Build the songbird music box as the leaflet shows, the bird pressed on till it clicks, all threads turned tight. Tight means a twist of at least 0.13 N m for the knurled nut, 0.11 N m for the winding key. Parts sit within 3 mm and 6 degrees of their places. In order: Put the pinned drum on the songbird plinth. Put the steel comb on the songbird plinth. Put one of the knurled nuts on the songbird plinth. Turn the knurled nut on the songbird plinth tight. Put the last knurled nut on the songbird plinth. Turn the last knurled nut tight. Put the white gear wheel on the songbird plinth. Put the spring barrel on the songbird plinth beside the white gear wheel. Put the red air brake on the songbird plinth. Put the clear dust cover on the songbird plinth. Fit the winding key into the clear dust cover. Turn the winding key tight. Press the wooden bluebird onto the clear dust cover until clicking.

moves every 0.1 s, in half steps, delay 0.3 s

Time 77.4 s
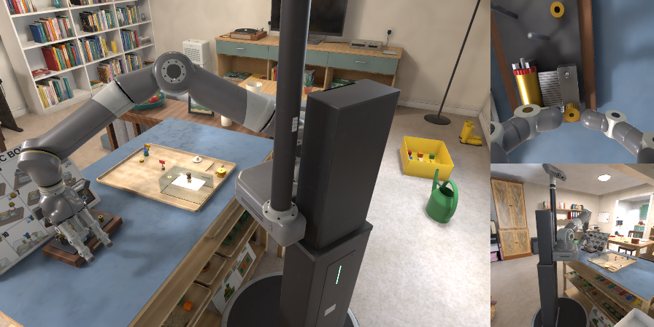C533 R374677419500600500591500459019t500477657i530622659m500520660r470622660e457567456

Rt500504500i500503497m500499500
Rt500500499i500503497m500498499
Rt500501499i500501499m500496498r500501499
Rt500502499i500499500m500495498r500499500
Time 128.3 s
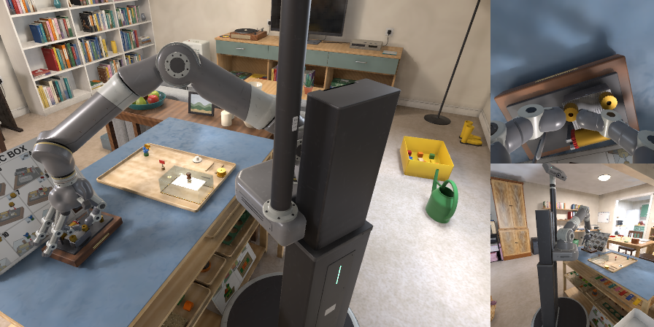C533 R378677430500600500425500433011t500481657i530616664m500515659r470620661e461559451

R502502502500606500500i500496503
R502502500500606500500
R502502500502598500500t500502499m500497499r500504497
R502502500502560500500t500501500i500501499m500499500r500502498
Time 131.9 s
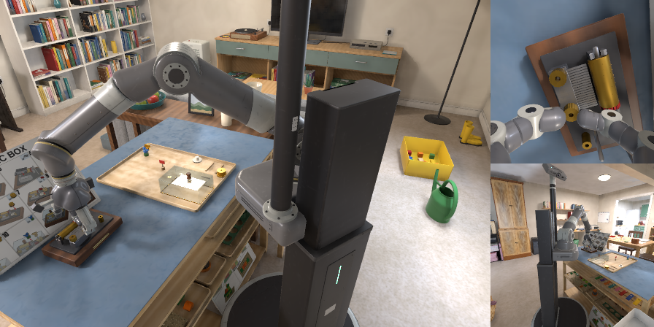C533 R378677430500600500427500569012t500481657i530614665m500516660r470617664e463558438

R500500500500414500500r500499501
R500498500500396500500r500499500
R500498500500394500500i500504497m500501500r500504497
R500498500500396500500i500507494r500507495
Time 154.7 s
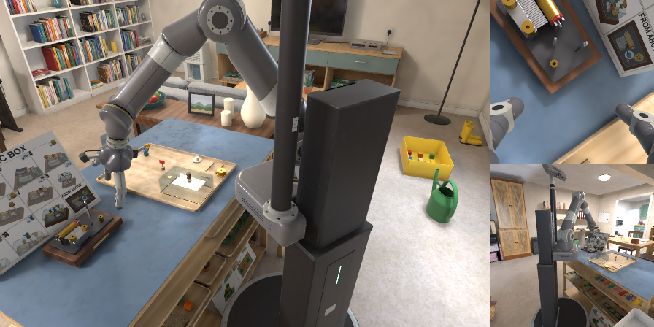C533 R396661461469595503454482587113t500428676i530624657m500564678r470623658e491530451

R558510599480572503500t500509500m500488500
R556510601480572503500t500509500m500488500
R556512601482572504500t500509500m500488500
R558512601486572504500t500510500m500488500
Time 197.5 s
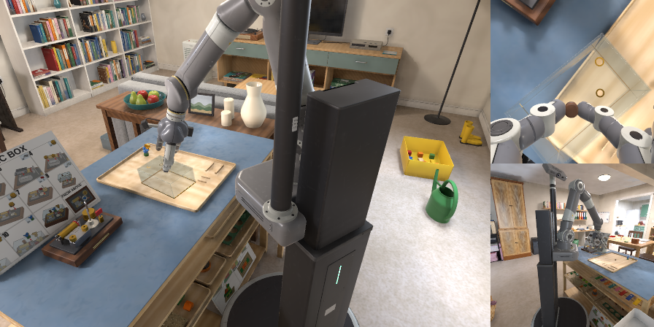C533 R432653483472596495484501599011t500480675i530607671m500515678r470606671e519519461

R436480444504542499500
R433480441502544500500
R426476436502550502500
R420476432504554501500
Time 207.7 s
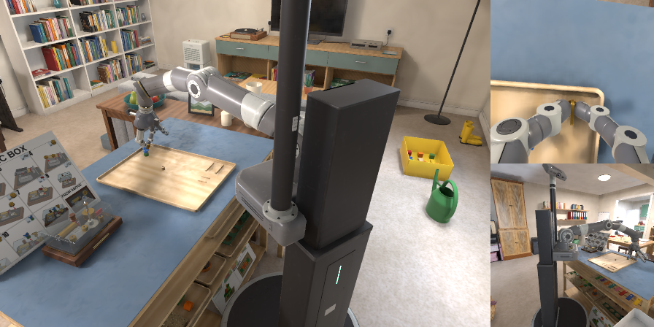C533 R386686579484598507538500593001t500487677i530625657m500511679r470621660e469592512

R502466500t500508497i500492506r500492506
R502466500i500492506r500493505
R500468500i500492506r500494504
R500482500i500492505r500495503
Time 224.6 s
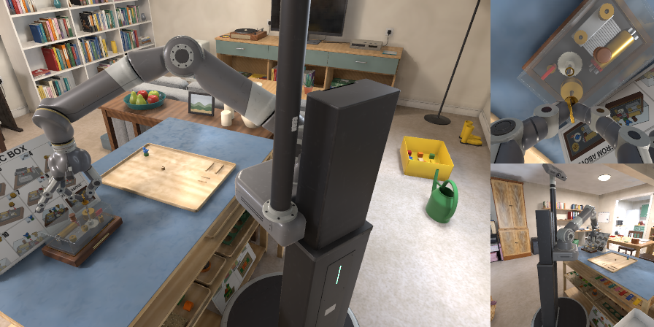C533 R372663451500600500404500472000t500486673i530616664m500509674r470610669e463559467

R502498502500602502500t500499500i500492505m500502501r500498501
R502500502500602500500t500499500i500492504m500503501r500496502
R502500500500602500500t500498501i500498501m500503501r500498501
R500500500500602500500i500504498m500502501r500501499
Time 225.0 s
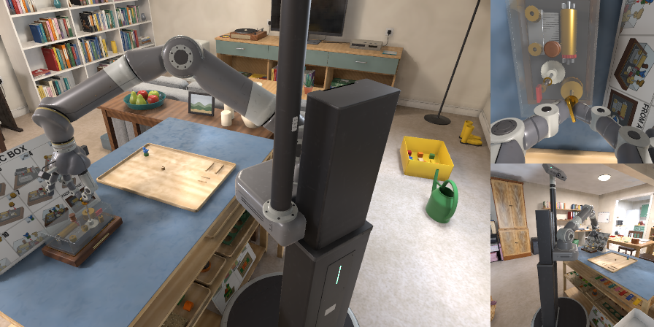C533 R372663451500600500412500548002t500485674i530607670m500510676r470608670e463557463

R500500500500602500500t500498501i500510494m500502501r500506496
R500500500500568500500t500499500i500504497m500501500r500504498
R500500500500488500500t500501499i500496502m500499499r500498501
R500500502500422500500t500500499i500493504m500500499
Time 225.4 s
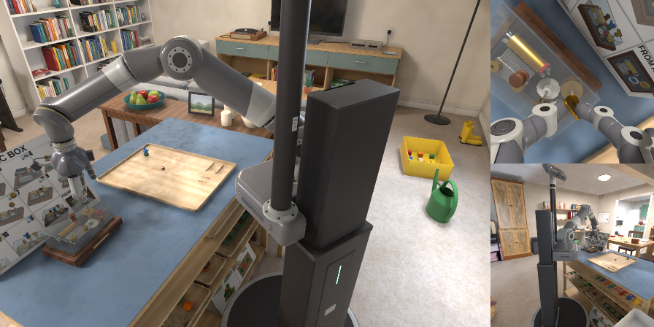C533 R372663451500600500472500596008t500483675i530606671m500514677r470606671e463556457

R500500502500400500500t500498500m500502500
R500500500500398500500t500492500i500504497m500508500r500505497
R500500498500396500500t500487501i500513491m500514501r500512492
R500500498500396500500i500515490r500514490
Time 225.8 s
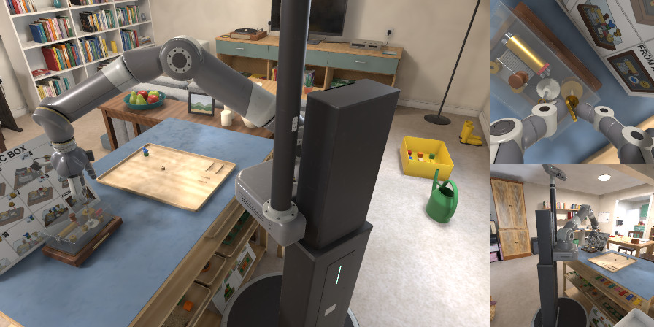C533 R372663452500600500455500589009t500483675i530604672m500514677r470606671e463556457

R500500500500398500500t500492501i500512492r500513490
R500500500498398500500i500508494r500509493
R500500500500398500500t500498500i500507495m500502500
R502498500500400500500i500506496r500502498
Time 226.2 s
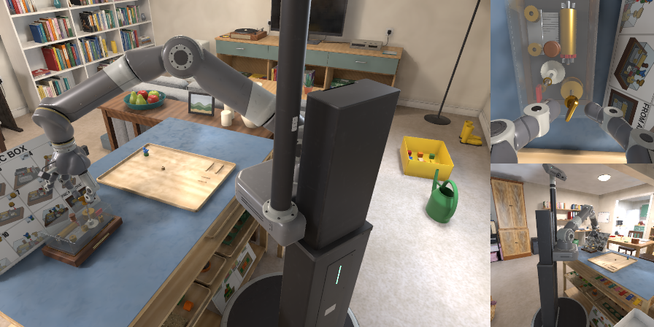C533 R372663451500600500405500530032t500472676i530615664m500527678r470617663e463557462

R502498498500398500500t500499500r500501499
R500500500500398500500i500501499e498512527
R500502500500398500500
R500500502500400500500t500507500m500494500
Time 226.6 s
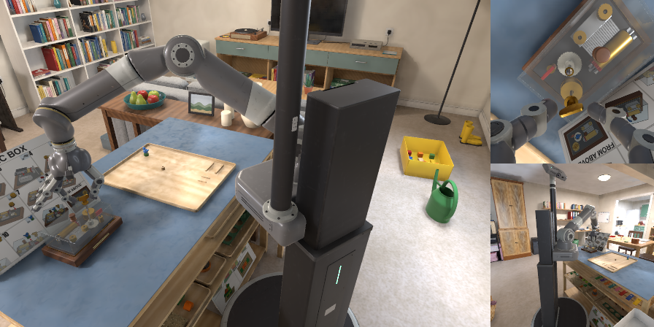C533 R372663451500600500411500454037t500469676i530624657m500529678r470624658e463558467

R502498500500400500500t500512500m500489500
R502500498500430500500m500489500
R500502500500510500500t500503499m500497499r500499501
R500500500500578500500t500506497i500499500m500491496r500496503
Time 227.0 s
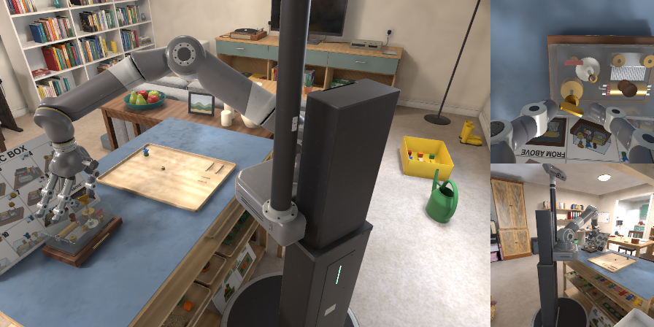C533 R372663451500600500469500405033t500471676i530623659m500527678r470625657e463560472

R500498498500602500500t500511494i500496504m500483492r500493506
R500498500500604500500t500515493i500492506m500478490r500493506
R500498500500602500500t500516493i500492506m500480491r500492506
R500498502500602500500t500515495i500492506m500483494r500492506
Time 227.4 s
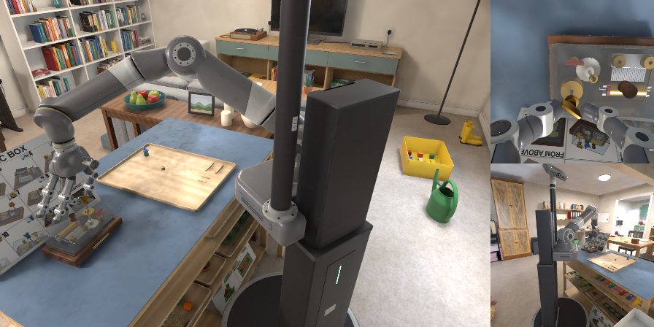C533 R372663451500600500453500412016t500478675i530621661m500518676r470623659e463560472

R500498502500604500500t500513496i500492505m500486495r500492506
R500498502500604500500t500511496i500492505m500487495r500492505e500496486
R500498502500602500500t500510497m500488495r500492505
R502500502500602500500t500507498i500493504m500491497r500492505
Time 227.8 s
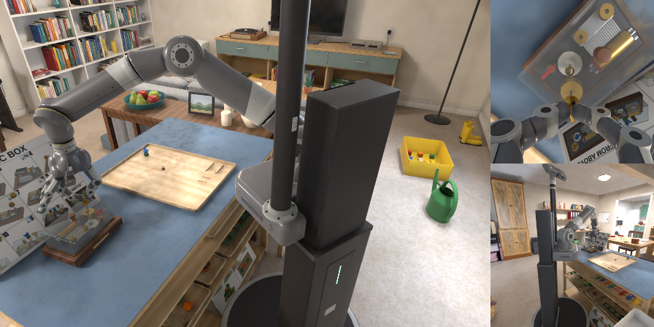C533 R372663451500600500404500471000t500486672i530612667m500509673r470614666e463559467

R502500500500602500500t500505499i500494503m500495499r500492505
R502500500500602500500t500503499i500494503m500497500r500493504
R500500502500602500500t500501500i500496502m500500501
R502502502500602500500t500499500i500496502m500502501
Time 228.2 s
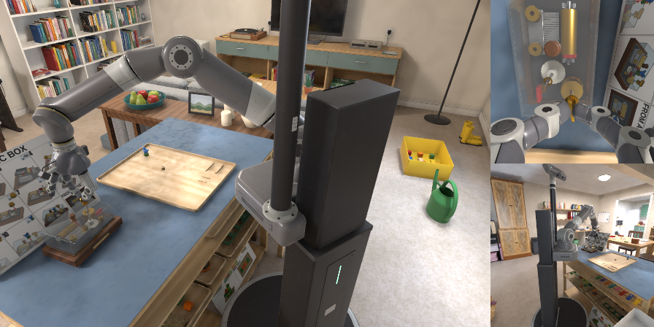C533 R372663451500600500412500548000t500487673i530603672m500509674r470605672e463557463

R502502500500600500500t500499501i500498501m500503502r500500499
R500500500500584500500t500498501i500503498m500503501r500503498
R500500500500546500500t500499501i500509495r500508495
Ri500512493r500511494
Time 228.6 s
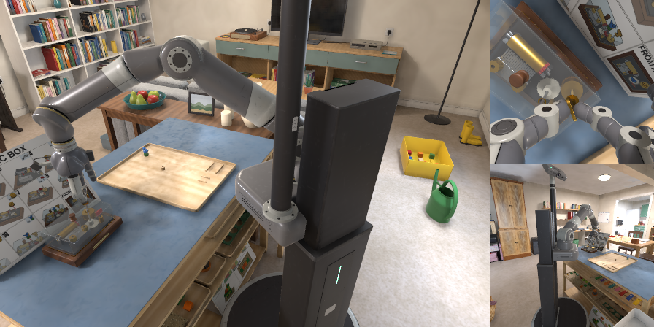C533 R372663451500600500472500596004t500485674i530598675m500512676r470599675e463556458

R500500502i500512493m500501500r500512493
Ri500511493r500510493
R500500502500494502500i500504498r500503498
R500500500500480502500i500495503r500495503
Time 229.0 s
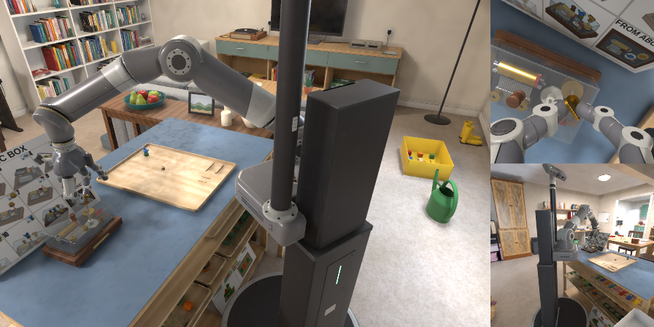C533 R372663451500600500502500600008t500483675i530607670m500515677r470607670e463556455

R498500500500458500500t500499500i500492505m500501500r500493505
R498502500500430500500t500497500i500494503m500502500
R498500500500410500500t500496500i500497501m500504500
R500498500500404500500t500491500i500504497m500508500r500504497
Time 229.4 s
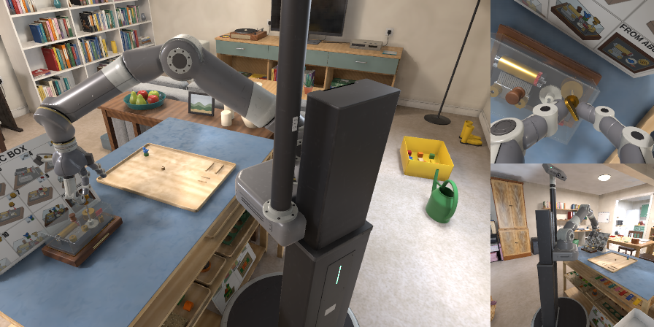C533 R372663451500600500490500600009t500483675i530611668m500515677r470610668e463556455

R500500500500402500500t500488501i500511493m500512501r500511492
R500502500500402500500t500489500i500512492r500514490
R502500500500402500500i500511492m500507501r500512491
R502498500500402500500t500496500i500509493r500508493
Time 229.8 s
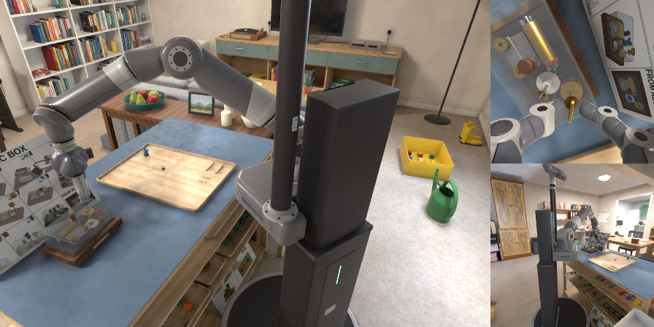C533 R372663451500600500430500571019t500478675i530608669m500520677r470608669e463557460

R500498500500404500500r500505496
R500500498500404500500i500504496
R500500498500404500500e497510525
R502500498500404500500i500501499
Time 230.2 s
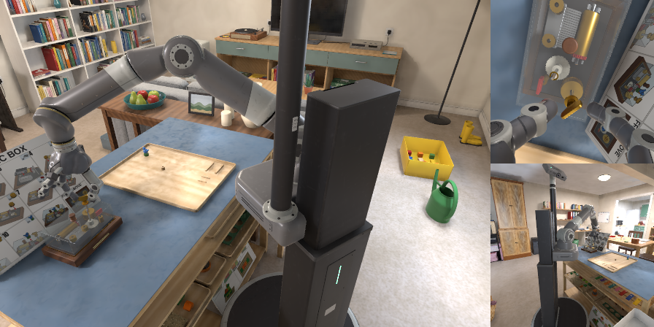C533 R372663451500600500400500504036t500469676i530622659m500529678r470622659e463558464

R502500502500402500500
R500500500502402500500
R500500500500404500500t500506500m500493500r500500499
R502500500500404500500t500512500m500488500
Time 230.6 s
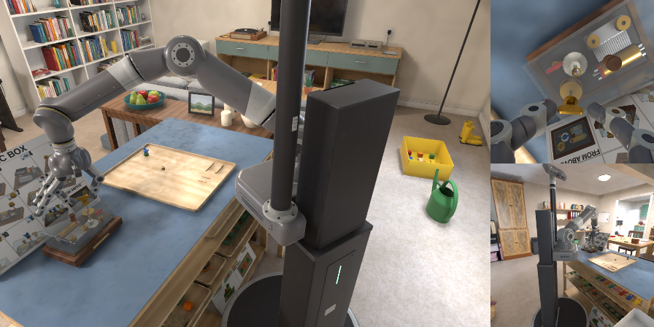C533 R372663451500600500424500435037t500469676i530624657m500529678r470624657e463559469

R502500500500434500500m500488500r500501499
R500500500500512500500t500505499i500498501m500493498r500500501
R498500500500578500500t500501500i500501500m500498500r500501500
R500498500500602500500t500503499i500500501m500495498r500499501
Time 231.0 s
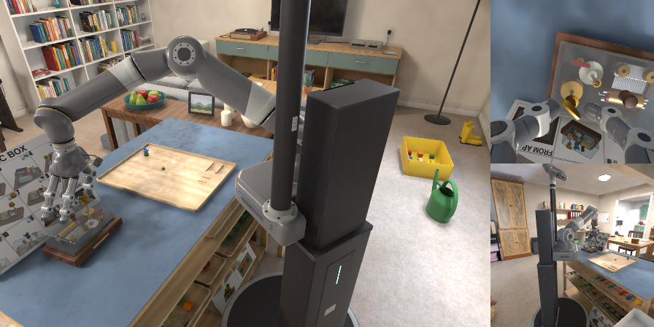C533 R372663451500600500486500401023t500475676i530625657m500522678r470624657e463561473

R500498500500604500500t500509497i500496504m500487496r500496504
R500498500500604500500t500514495i500493506m500480492r500492507e500496486
R500498500500602500500t500512496i500491508m500484494
R500498502500602500500t500508497i500491507m500492497r500490508
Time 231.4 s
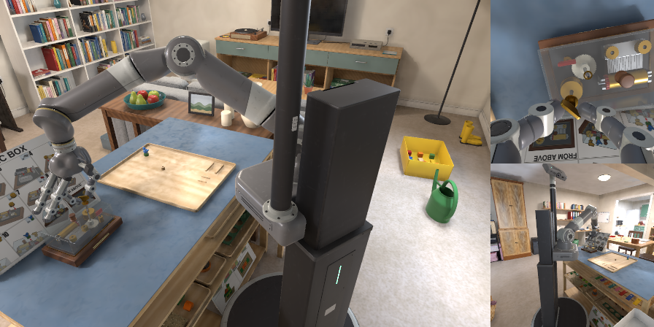C533 R372663451500600500436500423014t500479676i530625657m500516677r470624657e463560471

R500498502500602500500t500504499i500494505m500497499r500491506
R502498502500602500500t500501500i500494504m500500501r500492506
R502498502500602500500t500500501i500497502m500502501r500496503
R502500502500602500500t500499500i500501499m500502501r500497502
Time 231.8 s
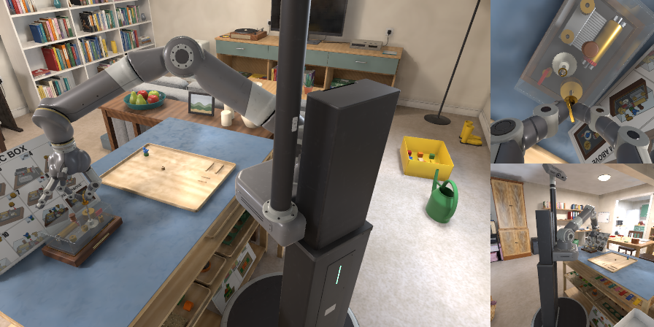C533 R371663451500600500400500491001t500485674i530614666m500509675r470615665e463559467

R500500500500602502500t500499501i500506495m500502501r500504497
R500500500500602502500i500509493m500502501r500506495
R502500500500602500500t500499501i500510492
R500500500500602500500i500511492m500502500r500504496
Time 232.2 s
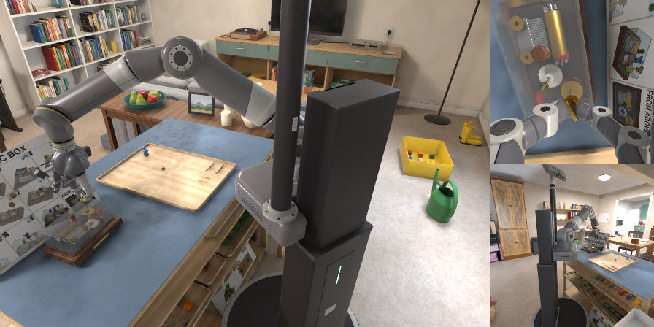C533 R372663452500600500424500564005t500483675i530607671m500512677r470608670e463557462

R500500500500568500500i500506496m500501500r500501499
R500500500500488500500i500498501m500499500r500498502
R500500502500422500500t500499500i500494504m500499500
R500500502500400500500t500498500m500501500
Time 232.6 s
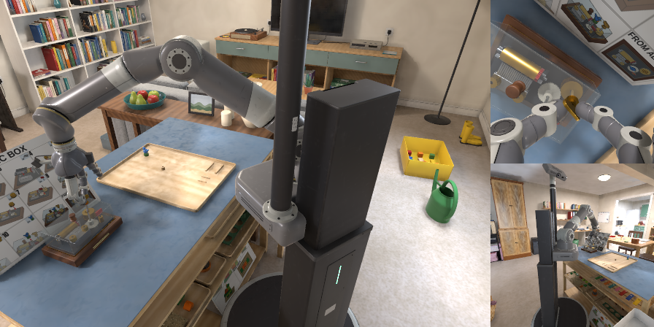C533 R372663451500600500488500599009t500482676i530613667m500514678r470615665e463556456

R500500500500398500500t500491500i500505497m500510500r500503497
R500500498500398500500t500487500i500510492m500515500r500508494
R500500500500398500500i500512490r500510492
R500500500500398500500i500510492r500508494
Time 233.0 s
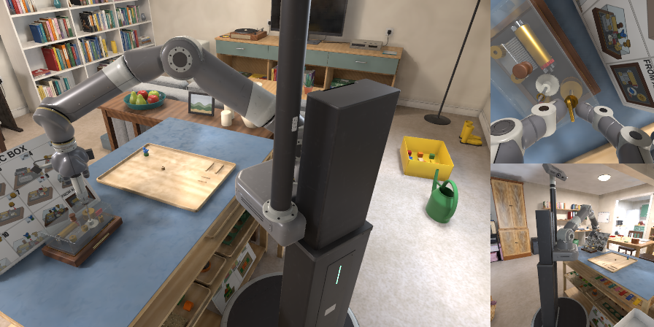C533 R372663451500600500438500579011t500481676i530609669m500515678r470613667e463557459

R500500498500398500500i500507494r500504496e498510529
R500500500500398500500
R500498500500398500500i500502498
R502498500500398500500
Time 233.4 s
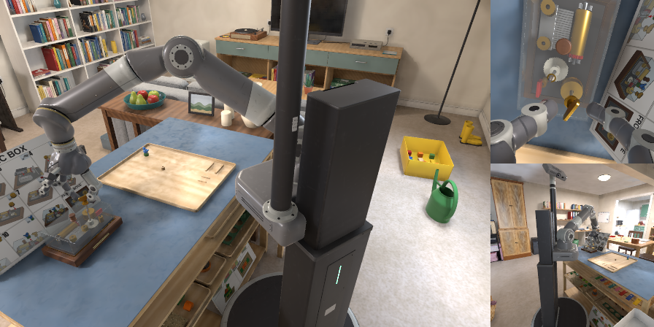C533 R372663451500600500401500512036t500469676i530622659m500528678r470622659e463558464

R502500500500398500500
R502502500500398500500
R500500498500398500500t500507500m500494500
R500498500502398500500t500512500m500489500
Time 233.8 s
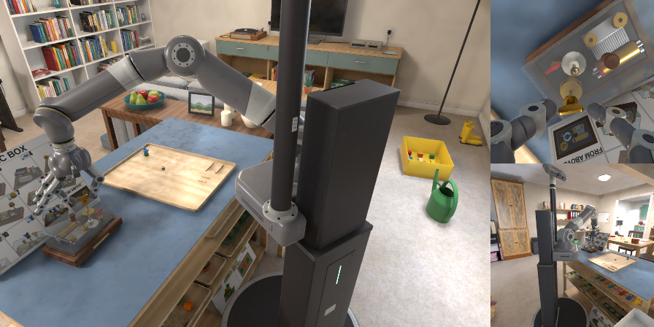C533 R372663451500600500422500438037t500468676i530624657m500529678r470624657e463559469

R502500500502430500500t500512500m500489500
R502500500500510500500t500504499i500499501m500495499r500499501
R500500500500576500500t500500499i500501500m500497500r500501500
R500500498500600500500t500504498i500499501m500495498r500499501
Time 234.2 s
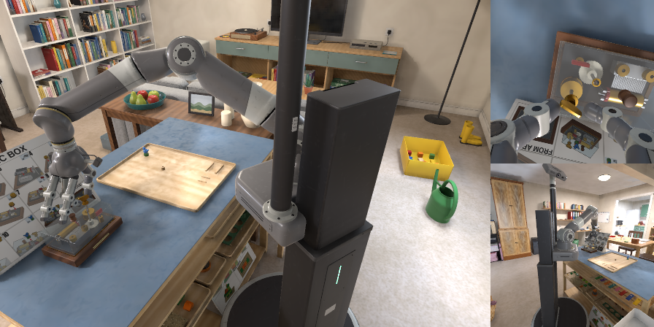C533 R372663451500600500486500401024t500475676i530625657m500523678r470624657e463561473

R500500500500600500500t500511497i500494505m500486495r500494505
R500498502498600500500t500518494i500492507m500477490r500492507e501494490
R498498500498600500500t500518493i500492507m500477489r500493506
R498498502500600500500i500494505m500484493r500494504
